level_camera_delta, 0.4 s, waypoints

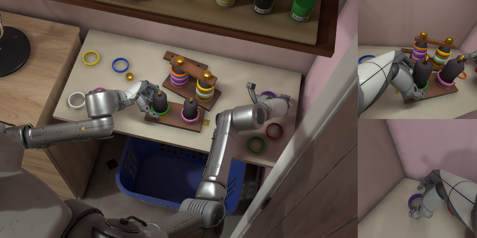R 336 1249 722, -1 72 70, 100 3 -1, 45, tips 12 9 134, 16 93 136, 7 47 80, -11 43 71. L -38 1235 678, 68 72 -15, -19 -3 -98, 37, tips 12 -12 134, 16 -84 136, 7 -47 76, -11 -44 68. Base. Camera 1287, 2 89 45, 100 -2 0

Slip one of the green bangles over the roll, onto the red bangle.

R500518500500500500494t500503500i500494500m500500500r500500499 L500500500500500500501t500501500i500499500m500500500r500500501 B500500500
